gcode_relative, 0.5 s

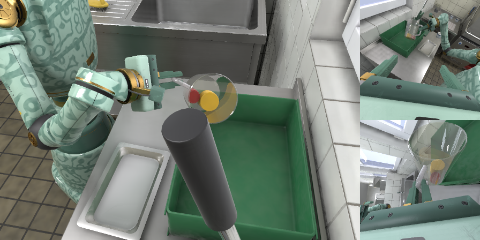R 530 -295 271, 57 73 -38, 20 -57 -80, 9. L 378 72 431, 28 -79 -54, -93 -36 4, 110. Camera 643 -813 688, -14 68 -72, 98 18 -2

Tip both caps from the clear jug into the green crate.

T1 G91 G1 X48.8 Y-27.2 Z-0.6 A10.3 B15.2 C-7.8 S0.2
